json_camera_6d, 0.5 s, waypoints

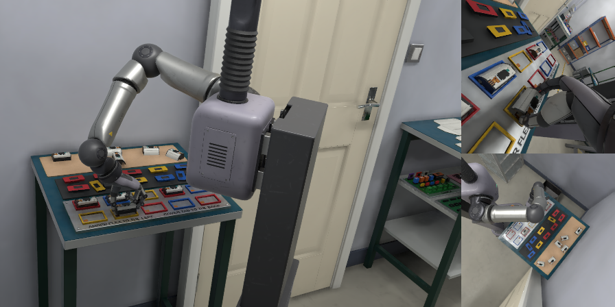R -283 142 1378, -12 90 41, 87 -10 49, 51, tips 13 6 105, 19 69 105, 6 69 105, -8 36 46. Base. Camera 1626, 13 -90 -41
{"arm": {"position": [-0.283, 0.142, 1.378], "rotation": [-0.480, -0.419, 0.771, 0.868, -0.103, 0.485], "gripper": 0.051, "thumb": [0.013, 0.006, 0.105], "index": [0.019, 0.069, 0.105], "middle": [0.006, 0.069, 0.105], "ring": [-0.008, 0.036, 0.046]}, "base": [0.000, 0.000, 0.000]}

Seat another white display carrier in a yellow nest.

{"arm": {"position": [-0.286, 0.149, 1.382], "rotation": [-0.480, -0.419, 0.771, 0.868, -0.102, 0.486], "gripper": 0.036, "thumb": [0.014, 0.021, 0.104], "index": [0.019, 0.062, 0.104], "middle": [0.006, 0.060, 0.104], "ring": [-0.008, 0.036, 0.046]}, "base": [0.000, 0.000, 0.000]}
